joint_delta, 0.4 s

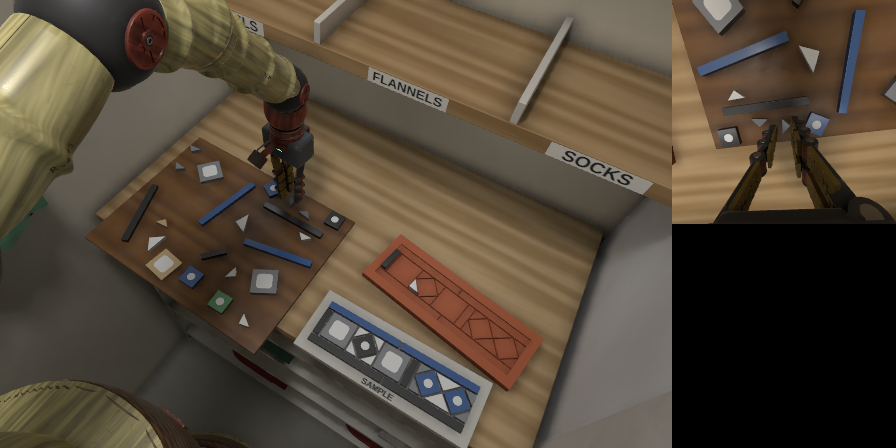R joints -8 37 30 72 0 41 15, 686 89 55, -1 -1 -100, 11 99 -1, 21. Torso joints 263. Base. Camera 193 -290 845, 49 27 -83, 52 -85 3

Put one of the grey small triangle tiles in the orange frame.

R497506500496506497503500 B500500500
